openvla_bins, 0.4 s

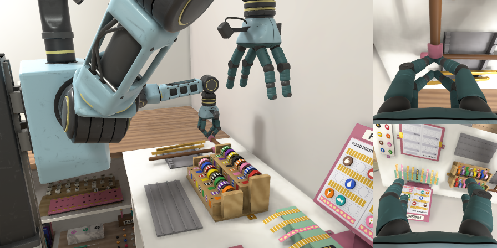R 144 -77 614, 3 95 30, -47 -25 85, 112, tips 19 -66 131, 19 66 131, -19 66 131, -19 -66 131. L 95 47 1268, 2 95 31, -96 11 -27, 0, tips 18 4 130, 19 -6 131, -19 -6 130, -19 4 131. Base. Camera 532, -3 -95 -30

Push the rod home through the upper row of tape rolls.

128 128 128 128 128 128 255 128 128 128 128 128 128 128 128 128 128 128 128 140 139 90 128 128 128 1 128 128 128 128 128 128 128 128 128 128 128 128 128 128 128
